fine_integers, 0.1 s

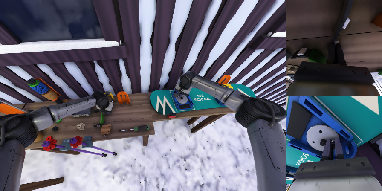R 624 -327 64, -1 1 -100, 64 77 0, 9. L 569 212 12, 0 0 -100, -28 -96 0, 3. Base. Head -6 55. Camera 231 -8 662, 57 -6 -82, -11 -99 0
62409,-32688,6427,-10658,-29401,-145,938,56899,21216,1202,-31098,4444,20,326,0,0,0,-1068,9598

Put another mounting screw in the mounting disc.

62524,-32600,6923,-10645,-29378,-236,2438,56910,21220,1107,-31087,4452,63,28,4,0,-3,-1077,9597
